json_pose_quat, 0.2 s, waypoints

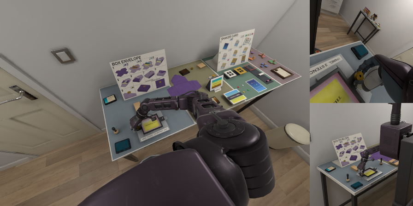R 373 -46 39, 0 -1 -100, -15 99 -1, 20, tips 13 23 105, 21 55 106, 5 56 105, -8 35 48, -18 35 43. Base. Head -29 57. Camera 113 -35 709, 47 -26 -84, -48 -88 0
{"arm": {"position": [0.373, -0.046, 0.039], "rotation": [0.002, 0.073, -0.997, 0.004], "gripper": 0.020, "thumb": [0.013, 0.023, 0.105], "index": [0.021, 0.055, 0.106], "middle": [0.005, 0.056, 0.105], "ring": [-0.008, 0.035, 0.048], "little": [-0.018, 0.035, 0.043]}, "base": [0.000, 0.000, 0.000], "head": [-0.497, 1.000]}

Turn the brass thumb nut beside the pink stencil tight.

{"arm": {"position": [0.372, -0.046, 0.040], "rotation": [0.001, -0.181, -0.983, -0.001], "gripper": 0.005, "thumb": [0.013, 0.032, 0.102], "index": [0.020, 0.051, 0.105], "middle": [0.005, 0.054, 0.104]}}
